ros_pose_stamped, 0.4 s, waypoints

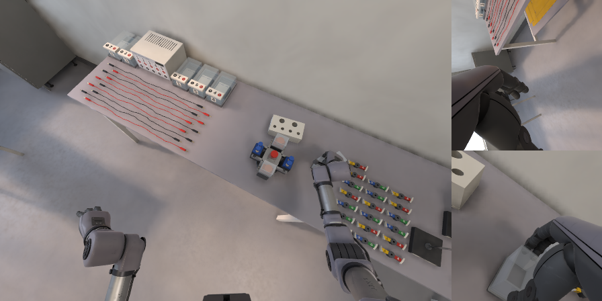R 467 -505 49, 0 -1 -100, 79 -61 1, 57, tips 15 10 124, 24 82 125, 5 82 126, -11 40 66, -27 38 59. L 189 449 262, -34 69 -63, -94 -21 27, 96, tips 15 12 123, 26 -105 124, 5 -106 125, -16 -106 122, -40 -102 103. Base. Camera 216 -2 916, 36 -1 -93, -3 -100 0
right_pose: {position: {x: 0.4672, y: -0.5046, z: 0.0490}, orientation: {x: 0.898, y: 0.441, z: -0.001, w: 0.003}}
right_gripper: {position: 0.0566}
right_thumb: {thumb_x: 0.0151, thumb_y: 0.0101, thumb_z: 0.1244}
right_index: {index_x: 0.0237, index_y: 0.0819, index_z: 0.1255}
right_middle: {middle_x: 0.0050, middle_y: 0.0815, middle_z: 0.1255}
right_ring: {ring_x: -0.0113, ring_y: 0.0402, ring_z: 0.0657}
right_little: {little_x: -0.0271, little_y: 0.0380, little_z: 0.0591}
left_pose: {position: {x: 0.1889, y: 0.4486, z: 0.2616}, orientation: {x: -0.669, y: 0.608, z: 0.398, w: 0.156}}
left_gripper: {position: 0.0960}
left_thumb: {thumb_x: 0.0150, thumb_y: 0.0120, thumb_z: 0.1231}
left_index: {index_x: 0.0259, index_y: -0.1055, index_z: 0.1244}
left_middle: {middle_x: 0.0050, middle_y: -0.1062, middle_z: 0.1253}
left_ring: {ring_x: -0.0161, ring_y: -0.1064, ring_z: 0.1217}
left_little: {little_x: -0.0397, little_y: -0.1020, little_z: 0.1032}
base: {forward: 0.0000, left: 0.0000, turn_left: 0.000}

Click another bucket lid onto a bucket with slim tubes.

right_pose: {position: {x: 0.4672, y: -0.5016, z: 0.0644}, orientation: {x: 0.895, y: 0.447, z: 0.001, w: 0.000}}
right_gripper: {position: 0.0391}
right_thumb: {thumb_x: 0.0184, thumb_y: 0.0525, thumb_z: 0.1134}
right_index: {index_x: 0.0216, index_y: 0.0587, index_z: 0.1216}
right_middle: {middle_x: 0.0050, middle_y: 0.0595, middle_z: 0.1194}
right_ring: {ring_x: -0.0114, ring_y: 0.0402, ring_z: 0.0604}
right_little: {little_x: -0.0272, little_y: 0.0380, little_z: 0.0548}
left_pose: {position: {x: 0.1889, y: 0.4486, z: 0.2619}, orientation: {x: -0.670, y: 0.608, z: 0.396, w: 0.155}}
base: {forward: 0.0004, left: -0.0001, turn_left: 0.000}
